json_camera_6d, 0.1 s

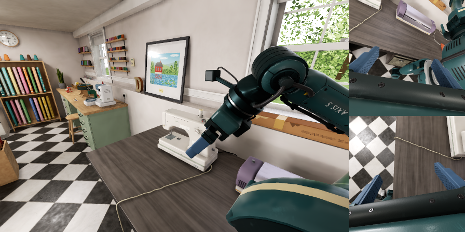R 72 58 362, -44 62 65, 55 -39 74, 110. L -307 158 174, 80 28 53, 56 -4 -83, 110. Camera 640, 0 -93 -36
{"right": {"position": [0.072, 0.058, 0.362], "rotation": [-0.715, -0.678, 0.170, 0.547, -0.391, 0.740], "gripper": 0.110}, "left": {"position": [-0.307, 0.158, 0.174], "rotation": [0.214, -0.959, 0.184, 0.555, -0.036, -0.831], "gripper": 0.110}}

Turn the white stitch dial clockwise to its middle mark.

{"right": {"position": [0.072, 0.078, 0.370], "rotation": [-0.715, -0.678, 0.170, 0.548, -0.391, 0.740], "gripper": 0.110}, "left": {"position": [-0.307, 0.180, 0.183], "rotation": [0.213, -0.959, 0.185, 0.555, -0.037, -0.831], "gripper": 0.110}}
